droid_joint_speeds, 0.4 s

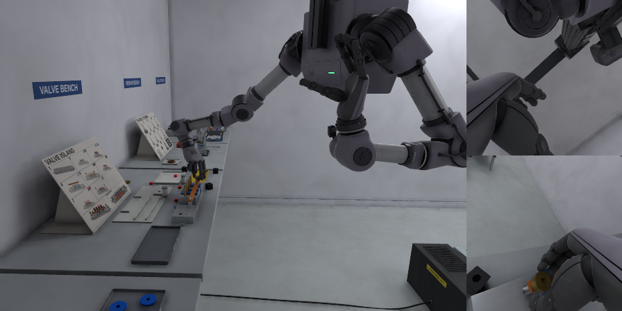R joints 30 32 40 53 -103 -137, 395 -499 85, 1 0 -100, -38 92 -1, 34, tips 15 23 124, 23 71 125, 5 71 125, -11 40 66, -27 38 60. L joints -40 11 137 7 69 5, 245 277 573, 76 -17 62, 61 -13 -78, 96, tips 15 12 123, 26 -105 124, 5 -106 125, -16 -106 122, -40 -102 103. Torso joints 668. Base. Camera 635 948 545, -26 -93 -24, -96 27 1

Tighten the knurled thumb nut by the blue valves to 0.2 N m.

[0.36, -0.25, -0.55, -0.93, -0.06, -1.17, 0.65, 0.000, 0.000, 0.000, 0.000, 0.000, 0.000, 0.000, 0.000, 0.000, 0.000, 0.000, 0.000, 0.000, 0.000, 0.000, 0.01, 0.00, 0.00, 0.00, 0.00, 0.00, 0.00, 0.000, 0.000, 0.000, 0.000, 0.000, 0.000, 0.000, 0.000, 0.000, 0.000, 0.000, 0.000, 0.000, 0.000, 0.000, 0.000, 0.000, 0.000, 0.000]
